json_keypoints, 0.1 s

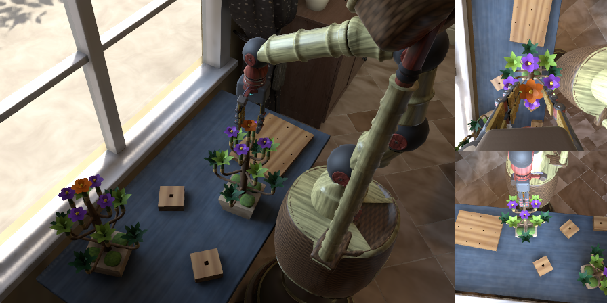R 367 12 461, 1 1 -100, -98 -18 -1, 50. Base. Camera -83 839 1390, 36 -56 -75, -82 -56 3
{"arm": {"points": [366.0, 11.0, 581.0, 401.6, 17.9, 461.5, 333.2, 5.3, 460.6]}, "base": [0.0, 0.0, 0.000]}

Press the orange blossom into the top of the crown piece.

{"arm": {"points": [368.5, 11.5, 574.9, 394.7, 16.7, 454.8, 341.1, 6.8, 455.0]}, "base": [0.0, 0.1, 0.000]}
